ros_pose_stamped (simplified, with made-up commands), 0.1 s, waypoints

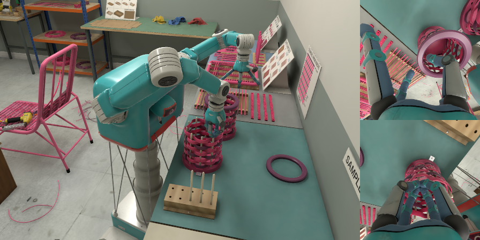R 372 -27 209, 0 0 -100, -100 10 0, 1, tips 0 -7 123, 7 0 124, 0 7 124, -7 0 124. L 352 348 281, 1 -1 -100, 28 -96 1, 39, tips 0 26 123, 95 0 110, 0 -26 123, -95 0 109. Base. Camera 680 -919 880, -39 74 -54, 88 47 2
right_pose: {position: {x: 0.3722, y: -0.0268, z: 0.2085}, orientation: {x: -0.672, y: 0.741, z: 0.000, w: 0.002}}
right_gripper: {position: 0.0008}
right_thumb: {thumb_x: 0.0000, thumb_y: -0.0075, thumb_z: 0.1230}
right_index: {index_x: 0.0071, index_y: 0.0000, index_z: 0.1237}
right_middle: {middle_x: 0.0000, middle_y: 0.0067, middle_z: 0.1239}
right_ring: {ring_x: -0.0075, ring_y: 0.0000, ring_z: 0.1241}
left_pose: {position: {x: 0.3525, y: 0.3484, z: 0.2806}, orientation: {x: 0.990, y: 0.141, z: 0.003, w: 0.003}}
left_gripper: {position: 0.0392}
left_thumb: {thumb_x: 0.0000, thumb_y: 0.0262, thumb_z: 0.1233}
left_index: {index_x: 0.0949, index_y: 0.0000, index_z: 0.1098}
left_middle: {middle_x: 0.0000, middle_y: -0.0265, middle_z: 0.1234}
left_ring: {ring_x: -0.0952, ring_y: 0.0000, ring_z: 0.1095}
base: {forward: 0.0000, left: 0.0000, turn_left: 0.000}

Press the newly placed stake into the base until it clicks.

right_pose: {position: {x: 0.3721, y: -0.0438, z: 0.2225}, orientation: {x: -0.672, y: 0.741, z: 0.000, w: 0.002}}
right_gripper: {position: 0.0053}
right_thumb: {thumb_x: 0.0000, thumb_y: -0.0103, thumb_z: 0.1230}
right_index: {index_x: 0.0107, index_y: 0.0000, index_z: 0.1237}
right_middle: {middle_x: 0.0000, middle_y: 0.0098, middle_z: 0.1239}
right_ring: {ring_x: -0.0097, ring_y: 0.0000, ring_z: 0.1234}
left_pose: {position: {x: 0.3518, y: 0.3483, z: 0.2818}, orientation: {x: 0.990, y: 0.140, z: 0.001, w: 0.004}}
left_gripper: {position: 0.0397}
left_thumb: {thumb_x: 0.0000, thumb_y: 0.0269, thumb_z: 0.1237}
left_index: {index_x: 0.0966, index_y: 0.0000, index_z: 0.1082}
left_middle: {middle_x: 0.0000, middle_y: -0.0264, middle_z: 0.1235}
left_ring: {ring_x: -0.0973, ring_y: 0.0000, ring_z: 0.1074}
base: {forward: 0.0001, left: 0.0000, turn_left: 0.001}
